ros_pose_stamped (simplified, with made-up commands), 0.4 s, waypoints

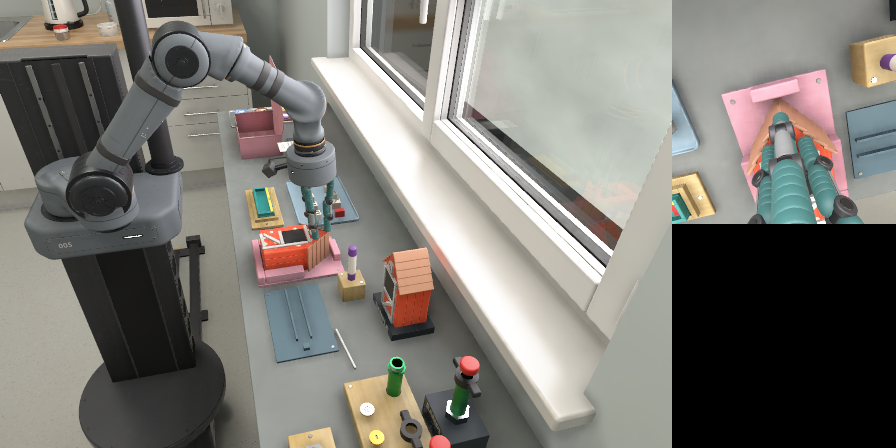R 172 497 911, 0 7 -100, 87 49 3, 27. Camera 1037 318 1557, -79 20 -58, 24 97 1
pose: {position: {x: 0.1720, y: 0.4968, z: 0.9105}, orientation: {x: -0.503, y: -0.864, z: -0.031, w: 0.018}}
gripper: {position: 0.0269}

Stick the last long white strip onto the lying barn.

pose: {position: {x: 0.1802, y: 0.4968, z: 0.9252}, orientation: {x: -0.514, y: -0.856, z: -0.046, w: 0.016}}
gripper: {position: 0.0275}
